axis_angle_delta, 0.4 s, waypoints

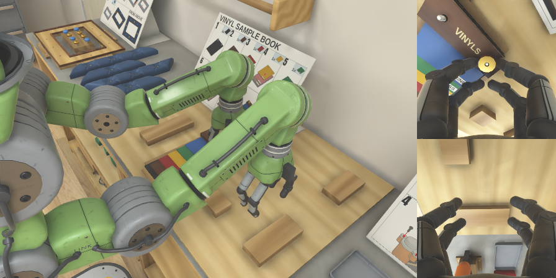R 493 -231 884, 0 0 -100, 100 2 0, 71, tips 18 -43 147, 18 43 147, -18 43 146, -18 -43 146. L 552 -26 837, 0 0 -100, 71 -70 0, 27, tips 19 22 146, 18 -21 146, -18 -10 143, -18 10 143. Base. Camera 120 -510 1447, 45 60 -66, 81 -59 2

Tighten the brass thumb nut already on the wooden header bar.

right position: 0.0 0.0 0.0; rotation: -0.83 0.55 -0.03 0.4; gripper: 7.1; thumb: 0.0 0.0 0.0; index: 0.0 0.1 0.0; middle: 0.0 0.0 0.0; ring: 0.0 0.0 0.0
left position: 1.6 -0.5 0.0; rotation: 0.01 0.00 1.00 55.6; gripper: 3.2; thumb: 0.0 0.2 0.0; index: 0.0 -0.3 0.0; middle: 0.0 -1.3 0.3; ring: 0.0 1.3 0.3
base: 0.0 0.0 0.0
